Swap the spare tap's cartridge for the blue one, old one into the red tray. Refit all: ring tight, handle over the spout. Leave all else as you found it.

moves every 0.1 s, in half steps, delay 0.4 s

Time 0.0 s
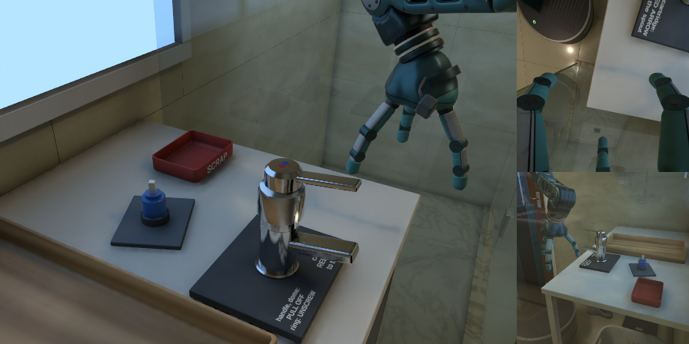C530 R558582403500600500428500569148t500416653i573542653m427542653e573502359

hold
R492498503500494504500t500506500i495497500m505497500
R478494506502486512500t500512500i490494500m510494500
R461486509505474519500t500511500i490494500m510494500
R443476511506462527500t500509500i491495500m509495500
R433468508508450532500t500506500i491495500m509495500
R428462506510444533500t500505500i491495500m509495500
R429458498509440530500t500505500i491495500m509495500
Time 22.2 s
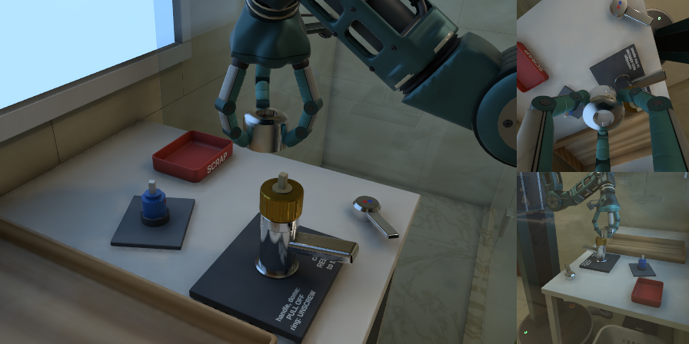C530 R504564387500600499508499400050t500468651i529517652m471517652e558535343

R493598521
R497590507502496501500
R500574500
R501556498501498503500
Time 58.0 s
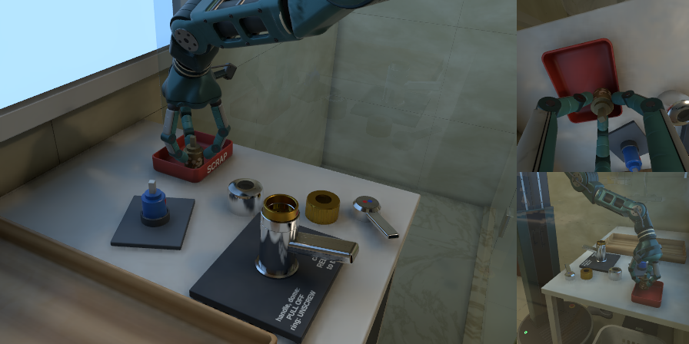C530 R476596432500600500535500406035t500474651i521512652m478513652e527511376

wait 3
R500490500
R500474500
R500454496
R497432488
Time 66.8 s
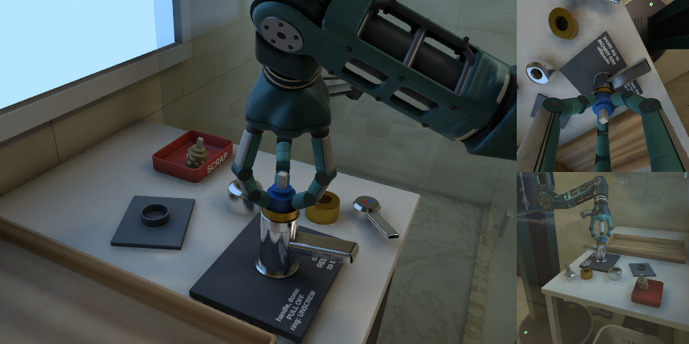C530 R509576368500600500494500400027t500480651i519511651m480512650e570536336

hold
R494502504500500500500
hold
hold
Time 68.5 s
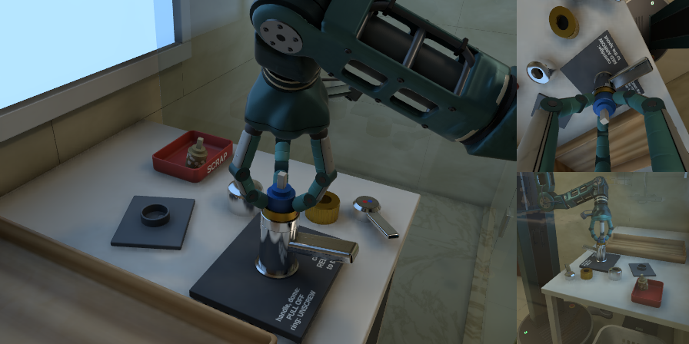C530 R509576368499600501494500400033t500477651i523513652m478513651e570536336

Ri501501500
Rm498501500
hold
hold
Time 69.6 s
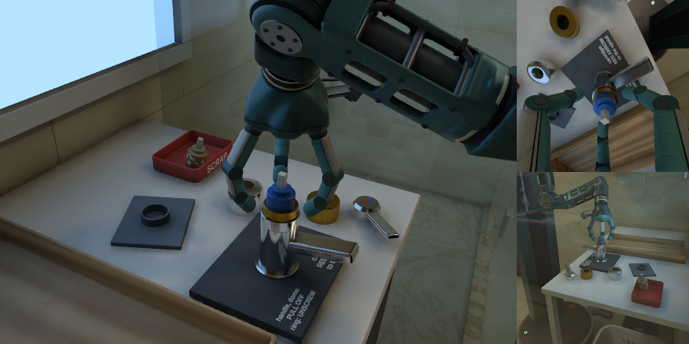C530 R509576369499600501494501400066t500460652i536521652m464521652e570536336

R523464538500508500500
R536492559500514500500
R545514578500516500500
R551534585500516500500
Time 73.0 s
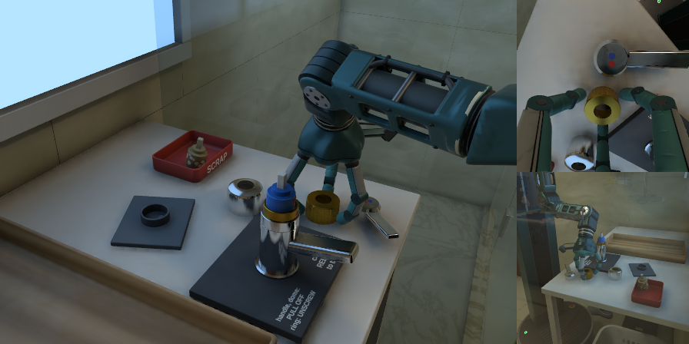C530 R529602401500600500469500405058t500463652i533519652m468519652e570536338

Rt500499500m499500500
Rt500507498i491495497m509495497
Rt500525490i470483484m531482484
Rt500540478i455474465m546473465
R500490500500496500500t500543473i452472457m549472457
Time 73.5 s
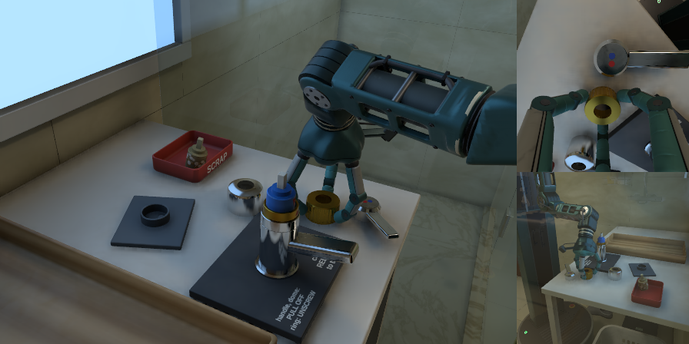C530 R529602401500600500469500405050t500466652i528516652m471517652e570536338

R500472500500486500500t500543473i453473458
R500452500500476500500
R500438500500470500500
R498430499500466500500t500542474
R498432495500464500500
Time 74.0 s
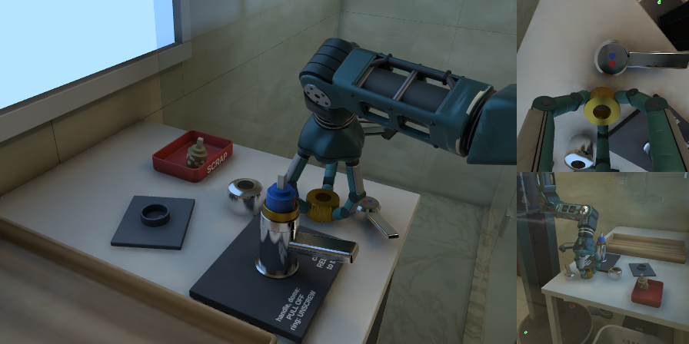C530 R529601401500600500471500404044t500469651i525514651m473516651e570536338

R494436489500464500500
R489438485500464500500
R487442479500464500500
R486448472500462500500
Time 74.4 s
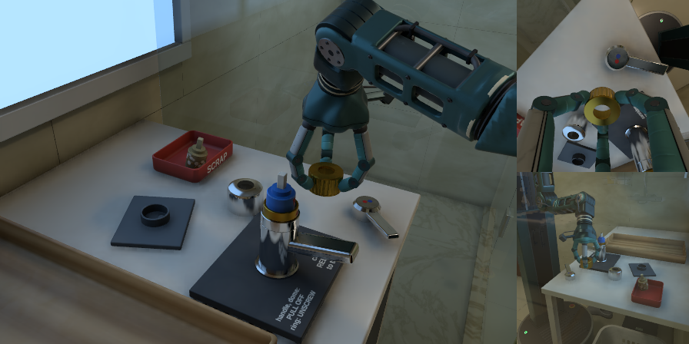C530 R529588401500600500494500400044t500469651i525514651m473516651e573536335

R480452465498462499500
R474456459497464501500
R470460452499464502500
R470466448500464500500
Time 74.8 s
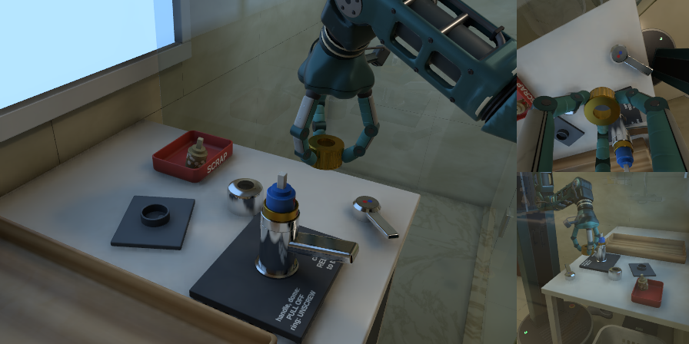C530 R527575397500600501521501402044t500469651i525514651m473516651e574536334

R468472447500464500500
R469476445497464501500
R467482445497464501500
R465486444500464500500
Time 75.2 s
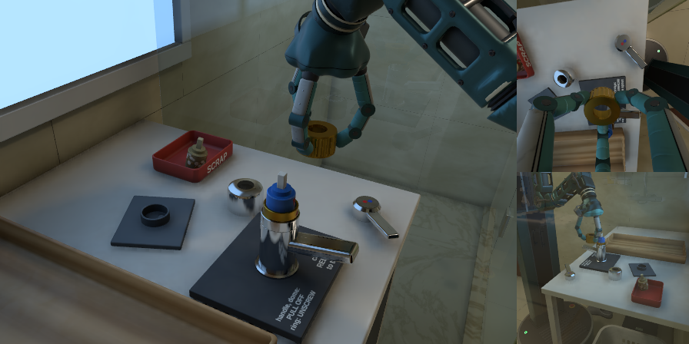C530 R521566387500600500547501412044t500469651i525514651m473516651e575536333

R468490447500468500500
R476496459500474500500
R485498474497484501500
hold
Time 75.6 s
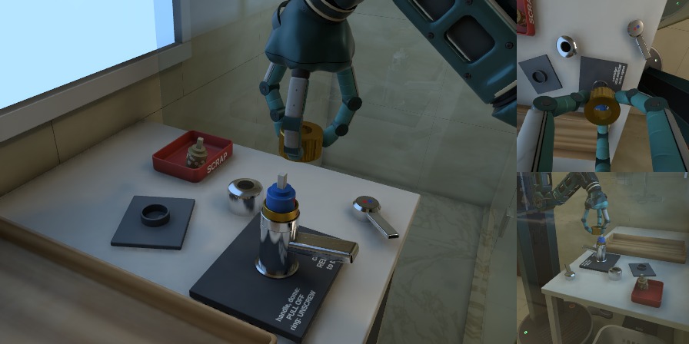C530 R514561376500600500569500427044t500469651i525514651m473516651e576536334

R499498497
R500500500500500500500
hold
Ri453473459m548471457
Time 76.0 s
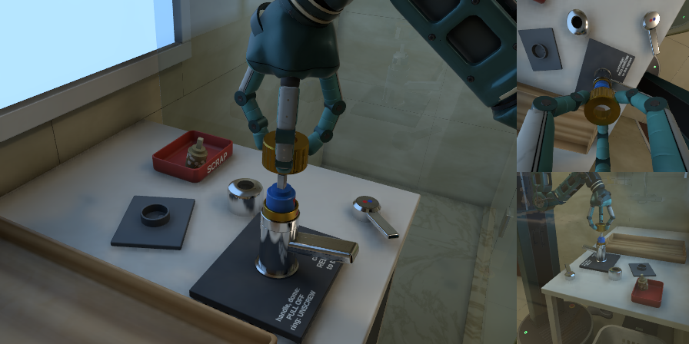C530 R510560368500600500580500440044t500469651i525514651m473516651e576536334

Rm548471457
Rm548471457
Rm548471457
R500510500m548471457
R500528500m548471457
R502542501m548471457
R502546501m548471457
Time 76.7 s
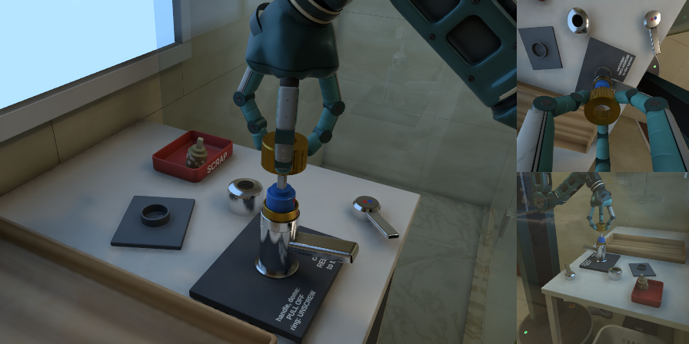C530 R510560368500600500580500440044t500469651i525514651m473516651e576536334

R502542501m548470457
R502536501m548470457
R500528500m548470457
R498524499m548470457
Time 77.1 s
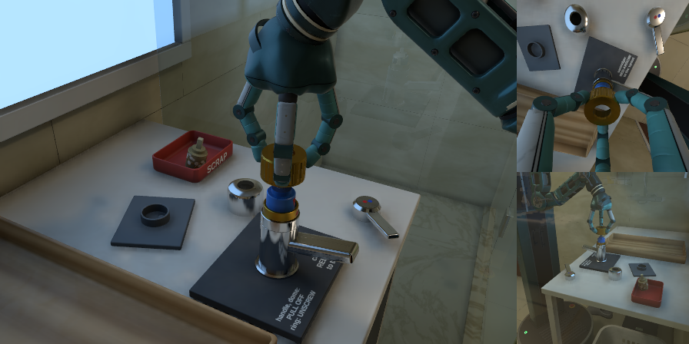C530 R510566368500600500580500440044t500469651i525514651m473516651e578536333

R500516500500508500500m548470457
R500506500500524500500m548470457
R500502500500542500500m548470457
R501502498500560500500m548470457
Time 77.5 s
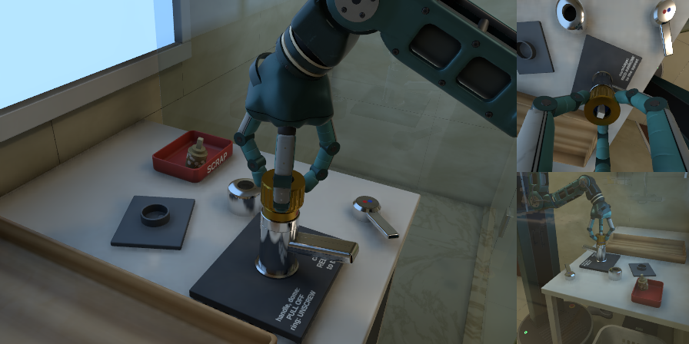C530 R510574368500600500580500440044t500469651i525514651m473516651e581536332

R500502500500556500500i453474459m548470457
R500502500501530498500m548470457
R500502500501510498500m548470457
Rm548470457
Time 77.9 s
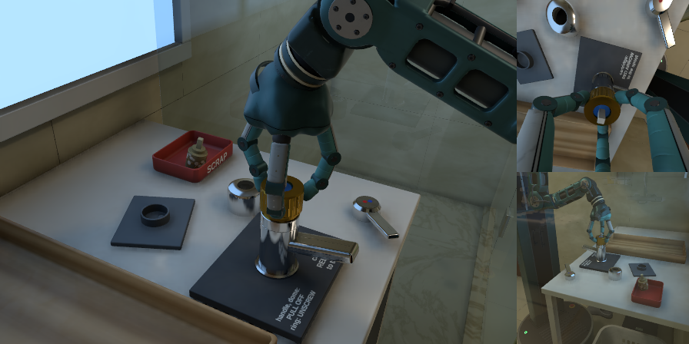C530 R510576368499600500569500428044t500469651i525514651m473516651e581536332

Rm548470457
R503500493t500523490i472484484m529481484
R509496478t500499500i499500500m501500500
R524494484i501500500m499500500
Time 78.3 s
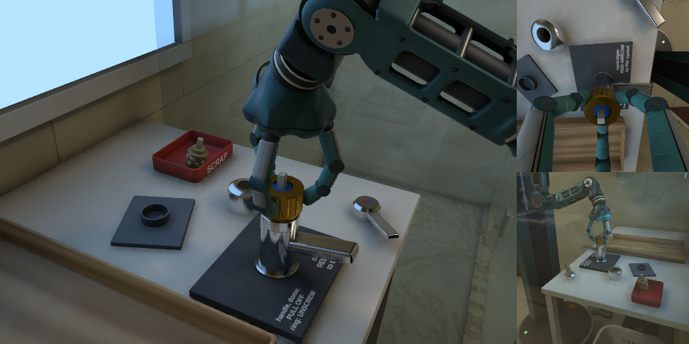C530 R510576368499600500548500412044t500469651i525514651m473516651e579536334

R542496514t500501499i502501500m498501500
R525498539t500504499i503502500m498501500
R471498548t500502499i503502500m503499499
R433498525m509495498
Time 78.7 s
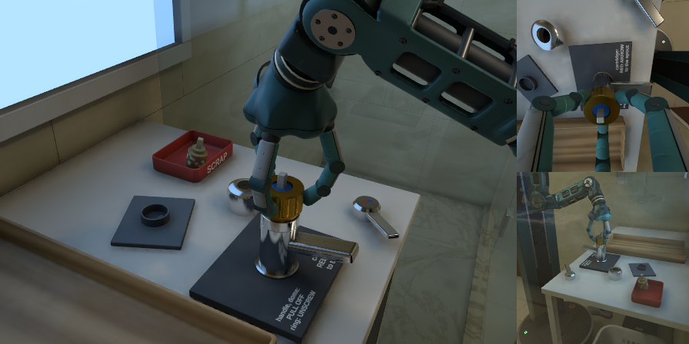C530 R510576367499600501548501412046t500466652i525514651m474515651e580536333

R430500481m514492497
R468502443m511494497
R519498425i489494498m502499499
R555498454t500501500i482489497m499501501
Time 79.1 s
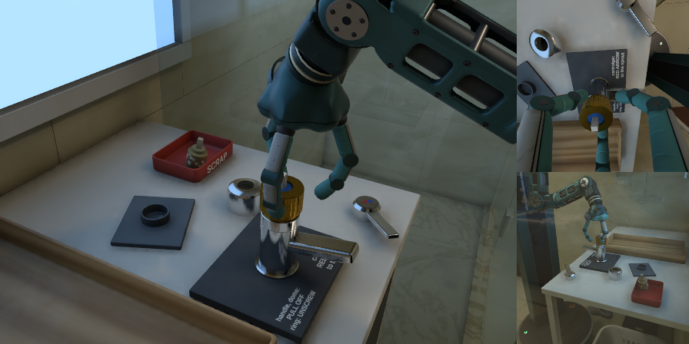C530 R512575371500600500548500413059t500466651i527516651m459524654e579536333

R569500512t500501500i488493498m497502501
R554504558t500512498i497498500m498501501
R504502571t500518497i501501501
R453498549t500503499i501500501m503498500
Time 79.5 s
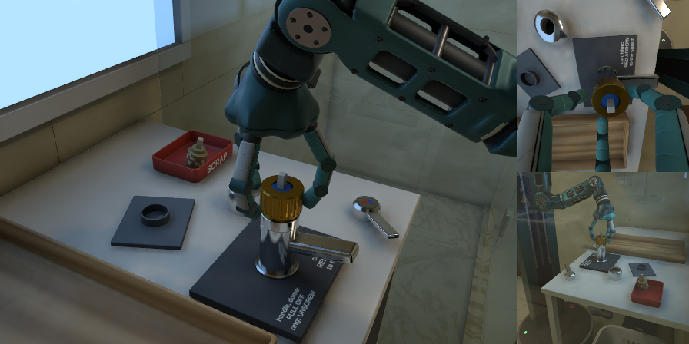C530 R507575364500600500548500412056t500465651i536521653m473516650e577536335

R422500504t500498501i506503501m510494499
R442502458t500495502m514492499
R490500426m505497499
R538498438i488493498m501500500
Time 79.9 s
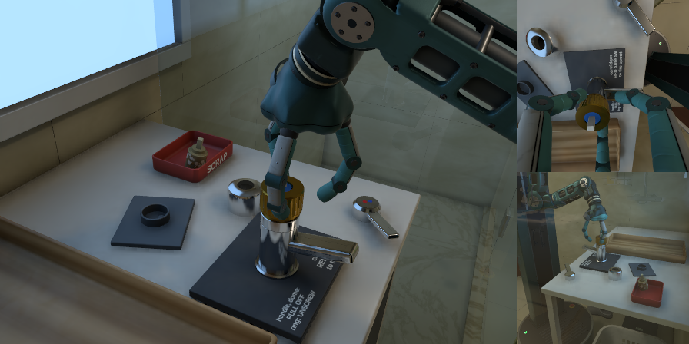C530 R514575371499600499549499413059t500466651i527515651m458524653e581536332

R571498482i487492498m498501500
R564500534i496497499
R533504571t500513498i499500500
R477500564t500513497
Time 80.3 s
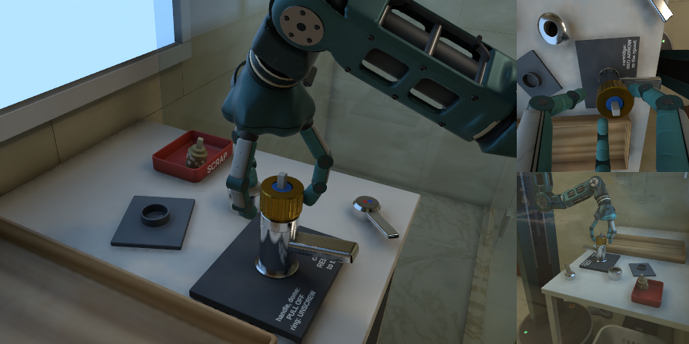C530 R505575365501600500548500412064t500463653i542524654m469518652e575536335

R430498531t500504499i501501501
R428500485t500499500m515491498
R463502439
R512500427m503498500
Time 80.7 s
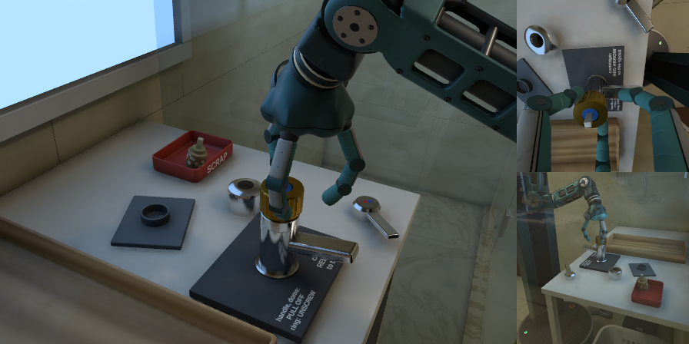C530 R515575369500600499548500412062t500461653i531518652m463522653e583536332

R557498453i485492498m499500500
R570498504i489494498
R556502557t500508499i497498499
R511502570t500515498i501500500
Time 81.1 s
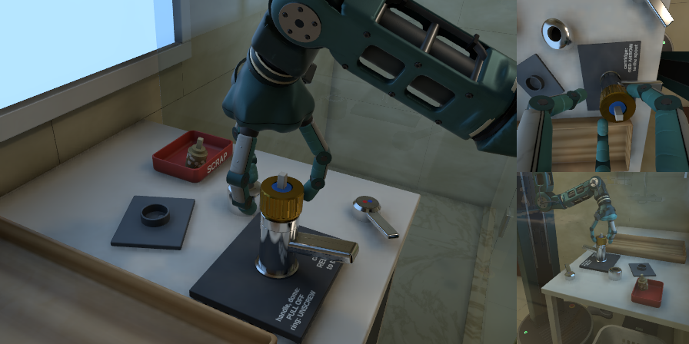C530 R504576368501600500548499412066t500463652i544526654m468518652e574536335

R452500551t500508499
R425498513t500501500m510494499
R436500462m514492498
R483502432m506497499
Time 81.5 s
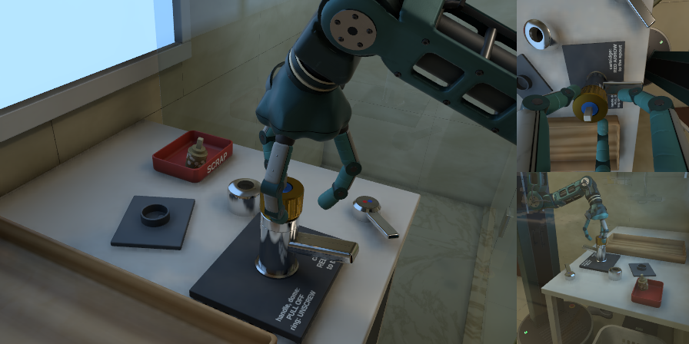C530 R514575367500600500548500412059t500458653i530517652m468519652e584536332

R536500431t500499500i489493499m501499500
R566498472i485491498
R567500531i493496499m499501501
R540504565t500513498i499499500
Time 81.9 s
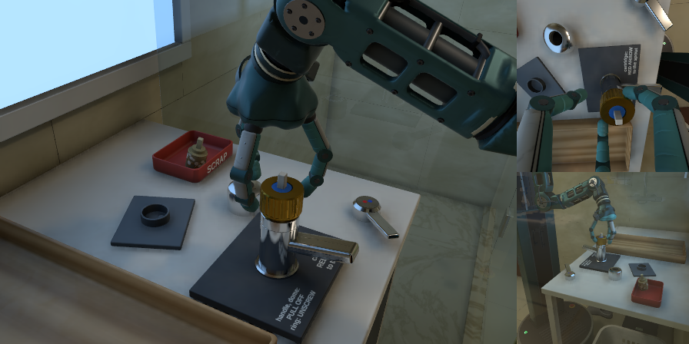C530 R505575370501600500548500412066t500464652i543525653m467519652e573536335

R483500569t500514498
R439498537t500504499i502501500
R422500488t500499500m513493498
R455502448m512493497
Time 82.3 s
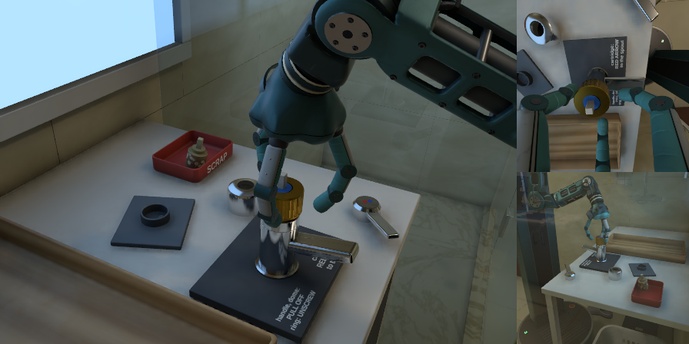C530 R513575365500600501549501413063t500453654i531518652m468518652e584536332

R507500427t500498501m504498499
R549498447i485491499m499500500
R574500499i488493499
R558502542t500506499i497498500
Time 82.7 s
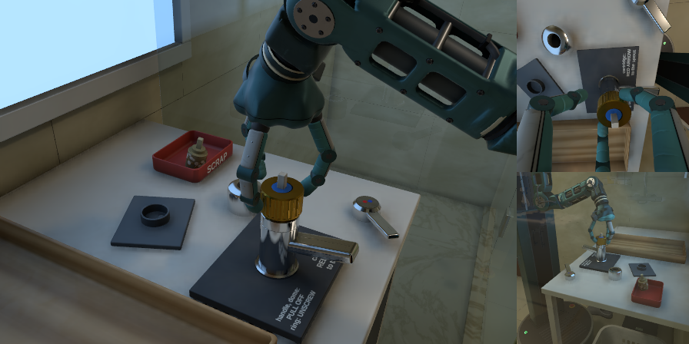C530 R506575371501600500548500412063t500464652i538522653m465520653e573536335

R512502559t500515498
R478500551t500511498i502501500
R478500530t500502499
Rt500499500m512493498
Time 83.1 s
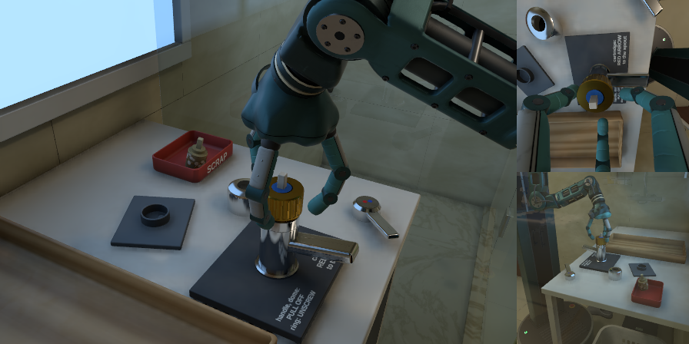C530 R511575364499600501549502413065t500451654i532518652m468518652e583536333

R499500508t500497501m514492498
Rm515491498
Rm517490497
R506500507m519489497
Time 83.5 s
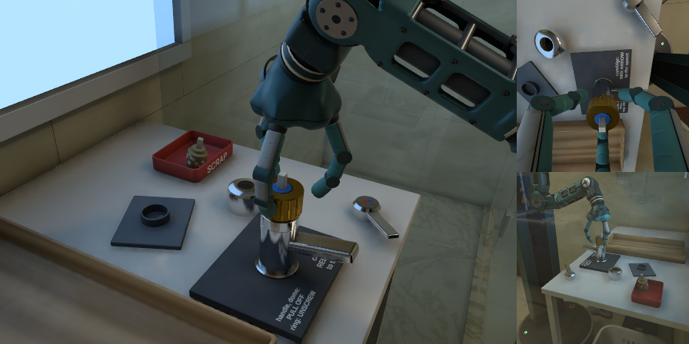C530 R511575372500600499549500413064t500465652i532518652m457525653e579536333

R486500503m520488496
R453500497m521488496
R452500475m519489495
R483500438
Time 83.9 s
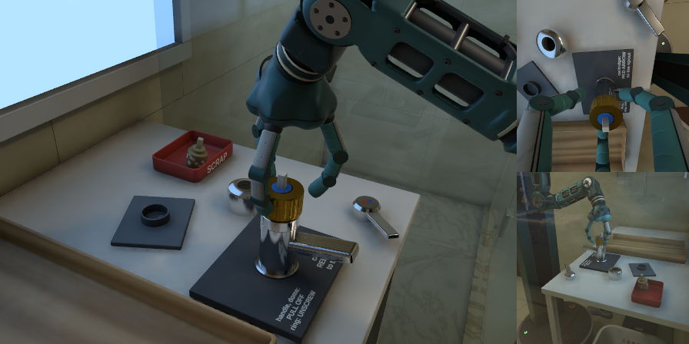C530 R511575372499600500548500412065t500462653i532519652m458524653e578536333

R524500434i489494499m496502501
R564500468i486492498m489506503
R567500520i494496499m489507503
R546504565t500511498i499499500
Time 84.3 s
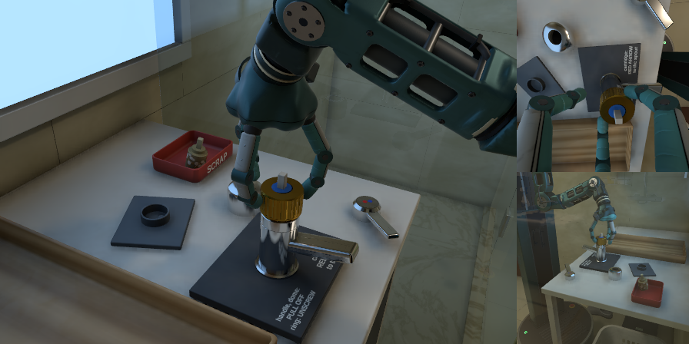C530 R505575370501600501548500412059t500462653i542524654m477513650e573536335

R495502567t500515498i502501501
R441498542t500506499i502501500m501499500
R424500500t500501500m512493499
R447502451t500498500m513493498
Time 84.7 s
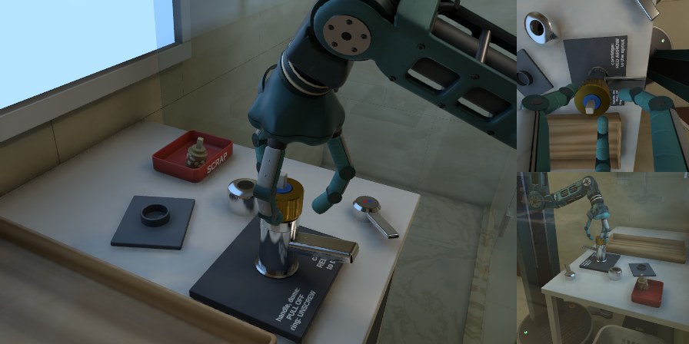C530 R513575365499600501548501413061t500451654i531518652m471517652e584536333

R498500429m504498499
R548498440i486492499
R571500487t500499500i486492498m498501500
R564502545i496497499
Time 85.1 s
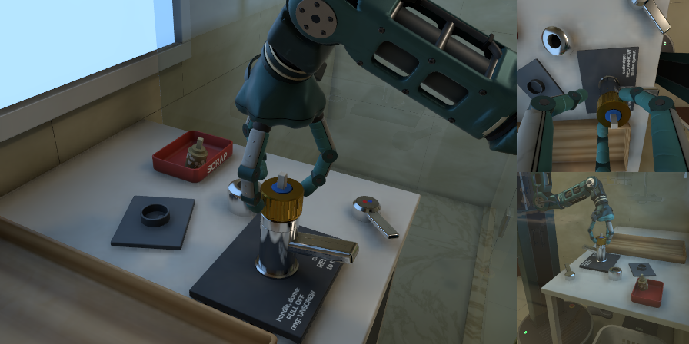C530 R506575372500600500548500412061t500465652i535520653m465520653e574536335

R525504569t500515498i500500501
R465500561t500512499i502501501
R430498527t500503500m507496500
R428502476t500499500m514492499
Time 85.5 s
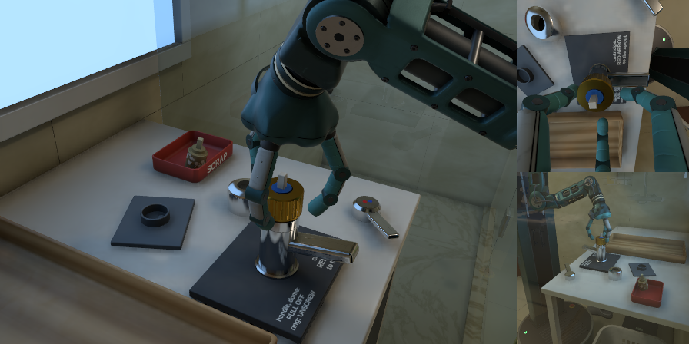C530 R511575363499600501549502413065t500450654i532518652m469518652e583536333

R470502439m509495499
R523498427t500498500i491495498m502499499
R559498460i484491497m499500500
R572500515
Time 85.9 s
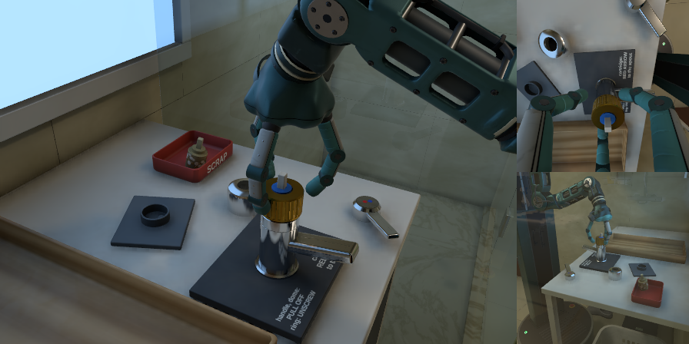C530 R508575372500600500548500413060t500466652i532518653m461522653e575536334

R552504557t500510499i498499500
R498502571t500515498i502501501
R449500548t500507499
R421500506t500501500m511494499
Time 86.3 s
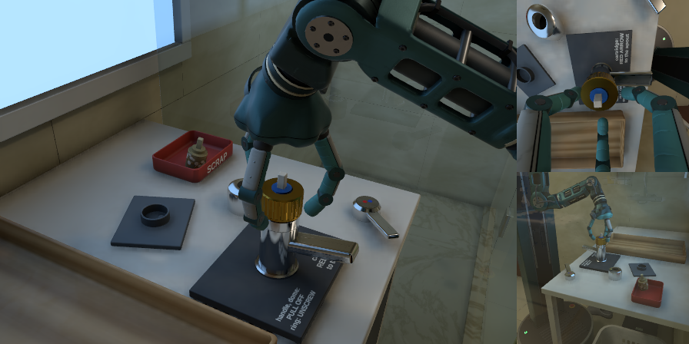C530 R509575362499600501549501413064t500454654i533519652m469518652e581536334

R441502460t500498500m514492498
R492500427m506497499
R538498436i487492498m501500500
R573498481i486492498
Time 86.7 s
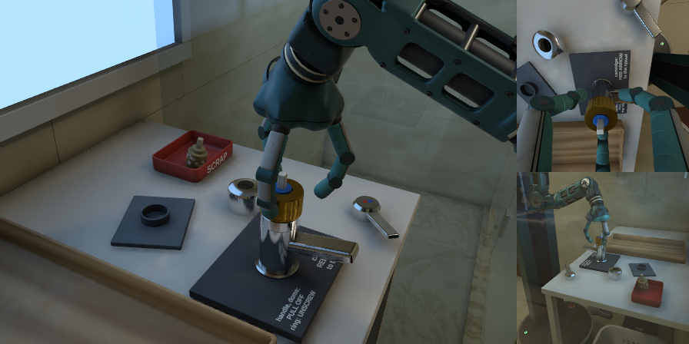C530 R511576372499600499549500413064t500465652i532518652m457525654e577536334

R566500535t500502500i495497499
R535504571t500513499i499500500m499501500
R479500565t500514498i502501500
R432498532t500504499
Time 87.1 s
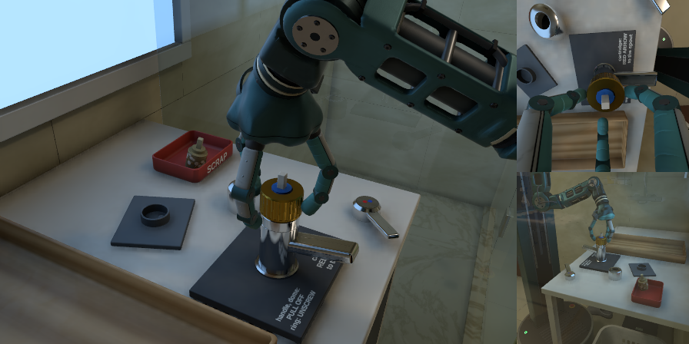C530 R507576363500600500548501413061t500461653i536521653m469518652e579536334

R426500486t500499500m514492498
R461502440m510494498
R512500427i493496500m503498500
R560498452i485491498m500500501
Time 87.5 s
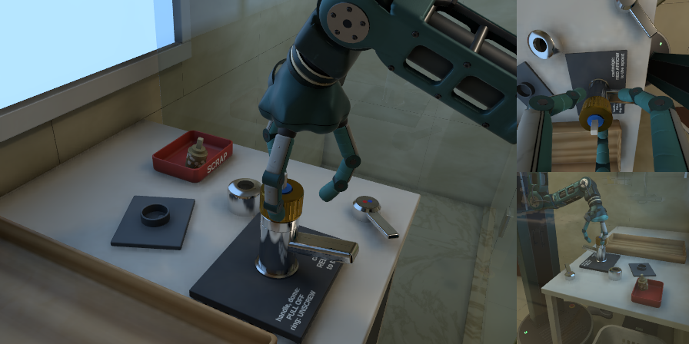C530 R513576371500600499549499413066t500464652i531518652m456526654e580536333

R572498505i489494499m499501501
R556504557t500508499i497498500
R511504570t500515498i501500501
R454500552i502501500
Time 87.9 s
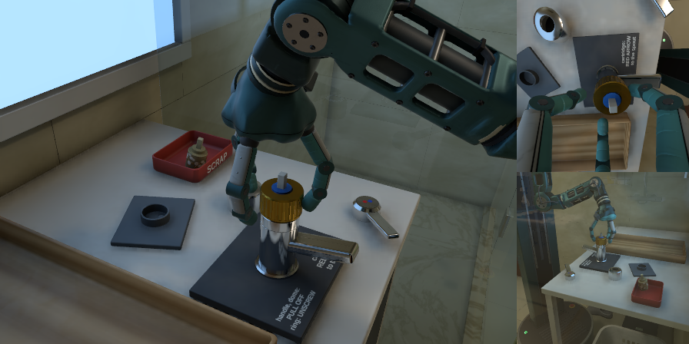C530 R506576364500600500548500412062t500463652i540523653m469518652e576536335

R426498514t500501500m510494498
R436500462m514492497
R479502447t500498500m506496498
R522500475t500499500i489494499m501500500
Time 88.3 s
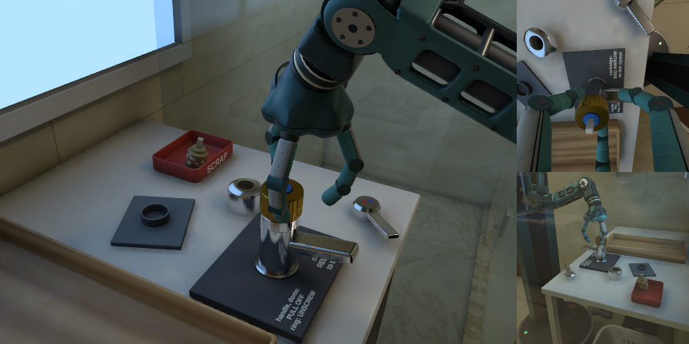C530 R514576370500600499549499413064t500462653i531518653m459524654e582536332

R539500501i484491498
R524500506i488493498m498501501
Ri497498499
Ri501501500
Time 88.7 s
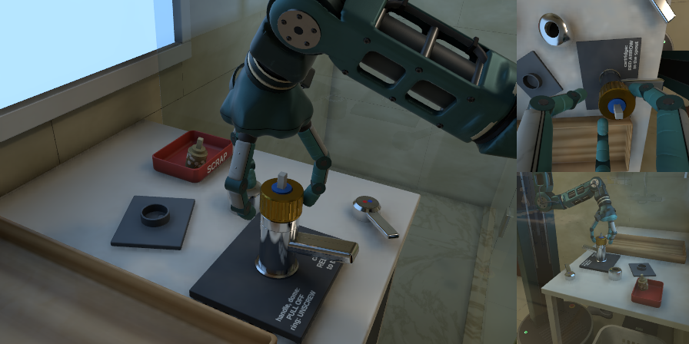C530 R504576368501600500549500413067t500464652i546526654m469518652e574536335

Ri503502501
hold
hold
hold
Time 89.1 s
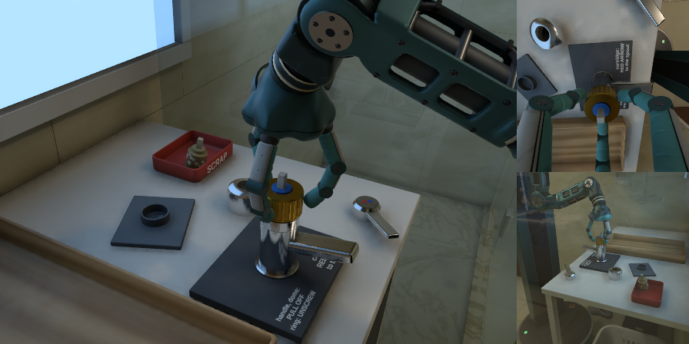C530 R510576367500600500548500412055t500463652i529517652m468519653e579536334

R501500498
hold
hold
Rt500503500i497498500m503498500
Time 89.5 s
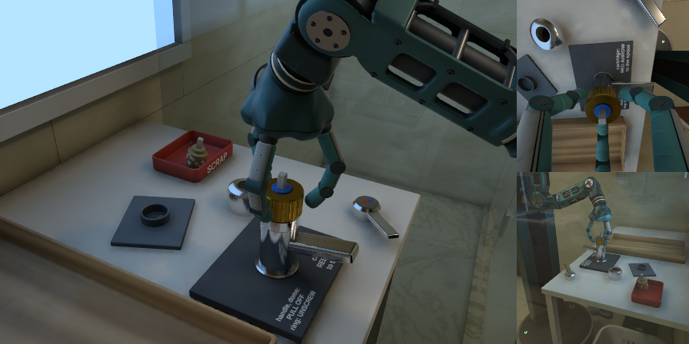C530 R509576368500600500548500412058t500463652i532518653m468519653e579536334

Rt500505500i495497500m505497500
hold
R499500502500502500500t500500501i495497500m505497500
Rt500499500i499500500m505497500
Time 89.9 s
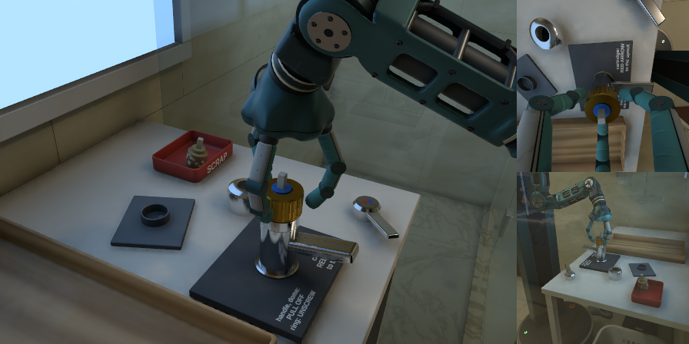C530 R509576367500600500548500412058t500463652i532518653m468519653e579536334

R500500500500502500500t500502499i498499499m502499499
R500500500500502500500t500520493i477487489m523487489
R500500500500508500500t500536482i458476471m540477471
R502500501500534500500t500545471i450471454m549472454
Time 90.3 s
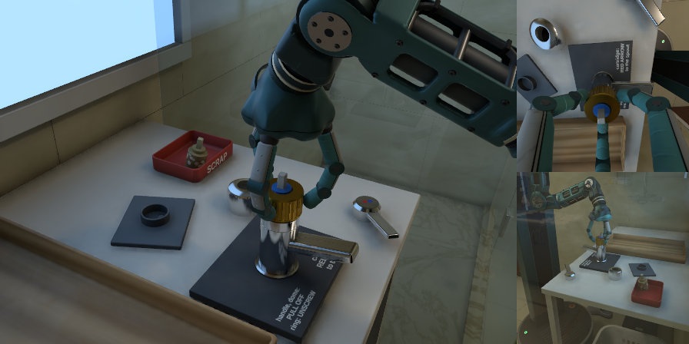C530 R510576367500600500548500412050t500466653i528516653m472516653e579536334

R502498501500564500500t500544472i450471455m548472455
R502498501500580500500i451472456m548472457
R502498501500580500500t500543473
R504498502500564500500m547473458
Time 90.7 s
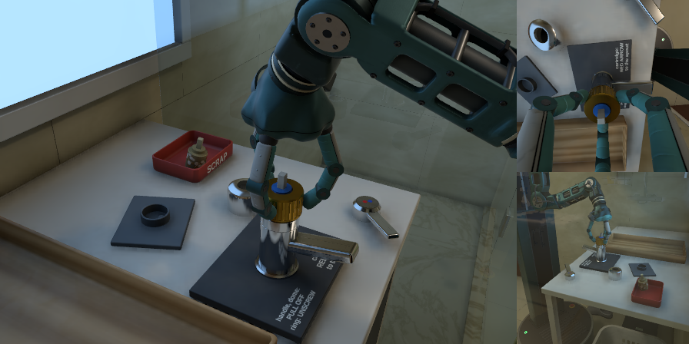C530 R509576367500600500545500411045t500468652i527515652m475515652e579536334

R501498503500548500500
R502498501499540497500
R504498502498536499500
R504498500500526500500
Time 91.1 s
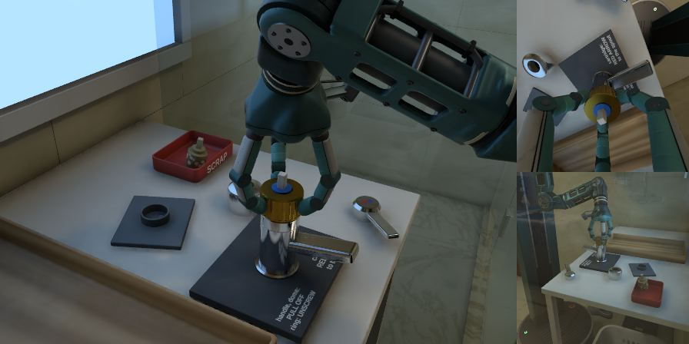C530 R509577367500600500497500400044t500468652i526515651m475515651e571536336

hold
hold
hold
hold
